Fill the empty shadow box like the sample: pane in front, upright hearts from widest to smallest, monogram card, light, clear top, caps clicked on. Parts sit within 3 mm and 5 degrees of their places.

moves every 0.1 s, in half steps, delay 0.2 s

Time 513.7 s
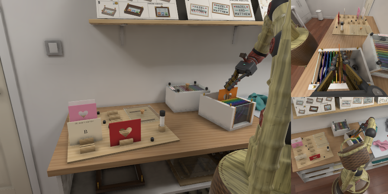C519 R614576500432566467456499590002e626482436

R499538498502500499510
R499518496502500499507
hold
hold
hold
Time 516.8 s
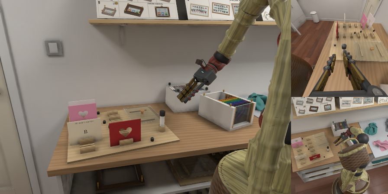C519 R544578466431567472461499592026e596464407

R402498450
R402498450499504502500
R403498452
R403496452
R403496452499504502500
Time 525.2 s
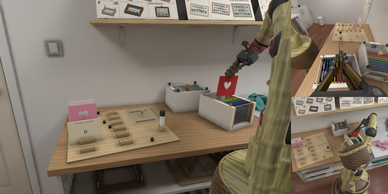C519 R614558504428560466456499590002e626481436

hold
hold
R497496495
hold
hold
hold
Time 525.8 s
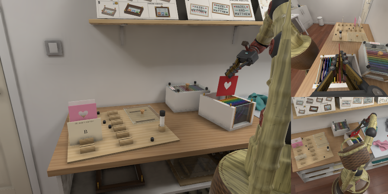C519 R614558504428560466456499590002e626481436

hold
R499500498
R499504498
R499508496
R499508496
R499506496
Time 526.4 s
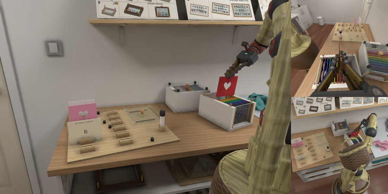C519 R614559504428560466456499590002e626481436

R501506498502498499500
R502506499
R502504499
R501504498
R501506498501500498500
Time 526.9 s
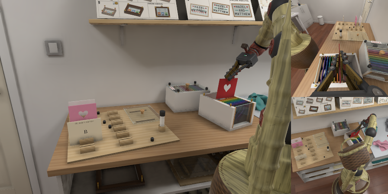C519 R614561504428561465455498590002e626482437

R499508498501500496500
R499506498
hold
R501498496
hold
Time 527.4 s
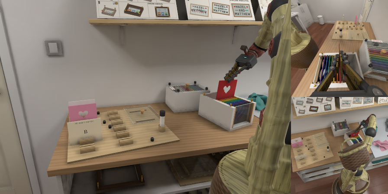C519 R614564504429561465455499590002e626482438

R501496498
R501498498
R497514497503500495500
R493534494504500491500
R491550494505500489500
R493560494504500491500
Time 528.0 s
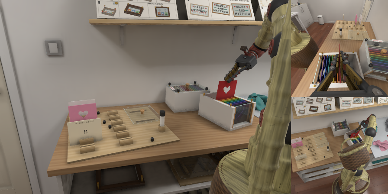C519 R613565504429562466456499590002e626482438

R495568495503500495500
R499568498
R499554498
R499536498500500500510
R499516496502500499507
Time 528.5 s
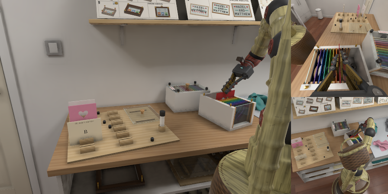C519 R612582503433566467455499590002e626485440

hold
hold
hold
hold
R499498498
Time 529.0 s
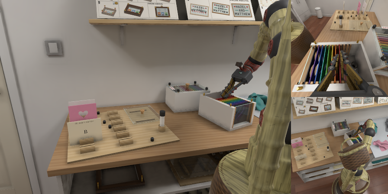C519 R612587503433567468455498590008e626487441

hold
hold
hold
hold
hold
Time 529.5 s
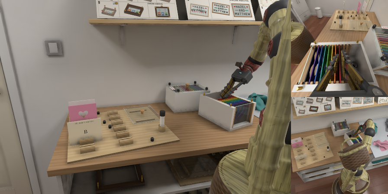C519 R612587504433567468455498590012e626487441

R499472496
R493448496500500500513
R462442494500502500500
R426456489
R400476486
R392488486500502500500
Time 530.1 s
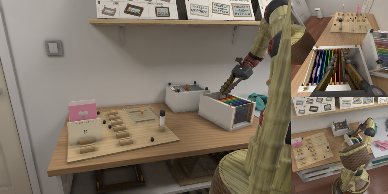C519 R609580503433567468456498590013e624483438

R392498486
R392498486
R390498486499502502500
R390496486
R391498484500504500500
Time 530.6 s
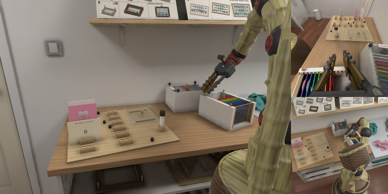C519 R582577500433567468457499590026e611477434

R390498486502504501500
R391498484
R390496486
R390498486499504502500
R390498488
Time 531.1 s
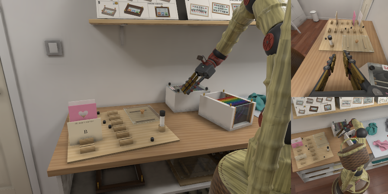C519 R553577497432567470459499591026e599474430

R390496488
R390496486502504501500
R390498486
R392498486
R391498488499502502500
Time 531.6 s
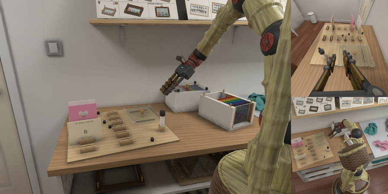C519 R525578494431567471460500592026e588473428

R391498488499504502500
R390498488
R392496486
R391496488501504502500
R391498488
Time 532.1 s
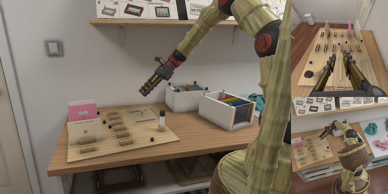C519 R496578491431567471462500592026e576475428

R391496488
R391498488502504501500
R391498488
R392496486
R393496489499504502500
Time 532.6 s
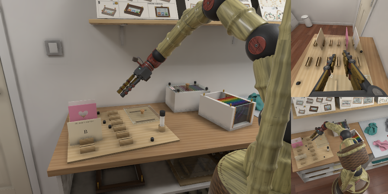C519 R467578488431567473464500593026e562479428

R393496489
R393496489
R393498489501502502500
R399498490501504502500
R409498491
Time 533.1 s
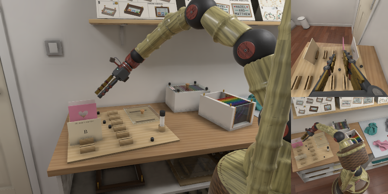C519 R439578485430567474465500594026e548487429

R434500493
R456504495
R480502499501502504500
hold
hold
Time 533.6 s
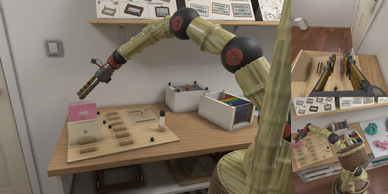C519 R417580483430567475466500594026e536495430

hold
hold
hold
hold
R506494502
hold
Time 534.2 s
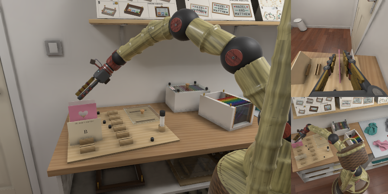C519 R416580483429566476467499594026e536496430

hold
hold
R501510496
R502526494
R502542494
R503542497500500500500
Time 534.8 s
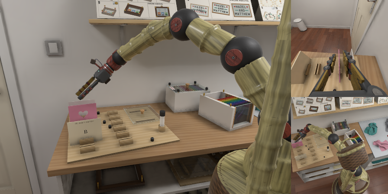C519 R417580483429566476467499594026e536496430

R503536497
R505524497
R502510499
hold
hold
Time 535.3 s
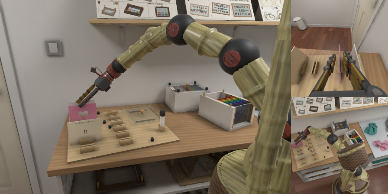C519 R416591482429566475467499594026e534500432

R504494499500500500474
hold
hold
R502496499
hold
hold
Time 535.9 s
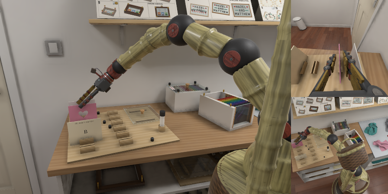C519 R417591482429566475467499594023e534500432

hold
hold
hold
hold
hold
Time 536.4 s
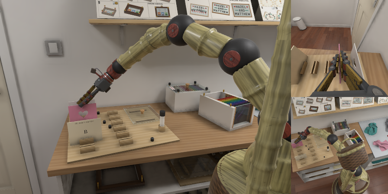C519 R416591482429566475467499594002e534500432

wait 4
R504494499
hold
hold
hold
R502470499
R507442498
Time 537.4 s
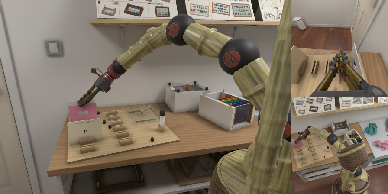C519 R417591482429566475467499594002e534500432

R531422502
R561426505
R588442511499498502500
R604464513
R612478515498496499500
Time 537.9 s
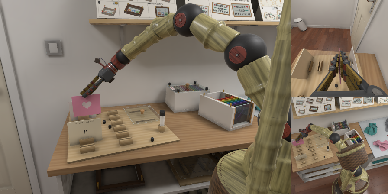C519 R424577483429566476467499594002e540492429

R612478515498496499500
R612478513
R614478513500496500500
R614478513
R614478513498496499500
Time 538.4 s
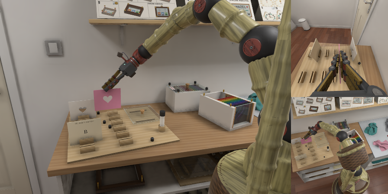C519 R453571487428565475466499594002e556481427

R614478513
R614478515498496499500
R614478515
R614478515500496500500
R612478513
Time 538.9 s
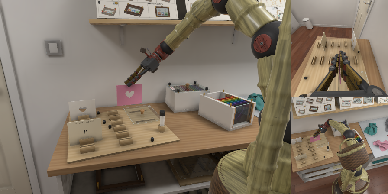C519 R482565490428564473464499593002e570474425

R612478513
R614478515498496501500
R614478515
R614480515
R612478513500498500500
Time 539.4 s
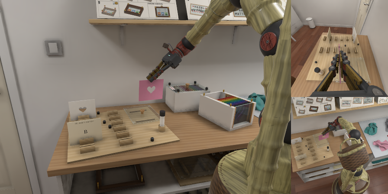C519 R510560494428563471462499592002e583470423

R612480513500496500500
R612482513
R614486515498496499500
R614486515499496502500
R614490515
